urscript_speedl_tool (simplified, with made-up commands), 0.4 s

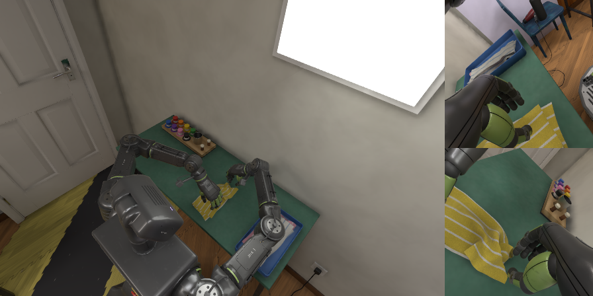R 108 1005 727, -1 100 0, -79 -1 61, 23, tips 16 31 123, 21 67 125, 4 71 125, -13 72 122, -27 74 109. L -17 1001 597, 1 100 0, -76 1 65, 34, tips 15 -22 124, 21 -72 125, 4 -71 125, -12 -72 122, -28 -75 109. Base. Camera 1076, 3 72 69, 100 -5 0

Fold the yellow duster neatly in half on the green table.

right: speedl(in_tool([0.002, -0.029, 0.004, 0.00, 0.00, 0.11]), a=5)
right: rq_move(166)
right: set_thumb([0.001, -0.013, 0.001])
right: set_index([0.000, 0.005, 0.000])
right: set_middle([0.000, 0.000, 0.000])
right: set_ring([0.000, 0.000, 0.000])
right: set_little([0.000, 0.000, 0.000])
left: speedl(in_tool([0.002, -0.047, 0.009, -0.02, 0.00, 0.00]), a=5)
left: rq_move(164)
left: set_thumb([0.000, 0.000, 0.000])
left: set_index([0.000, 0.000, 0.000])
left: set_middle([0.000, 0.000, 0.000])
left: set_ring([0.000, 0.000, 0.000])
left: set_little([0.000, 0.000, 0.000])
set_base([0.000, 0.000, 0.000])
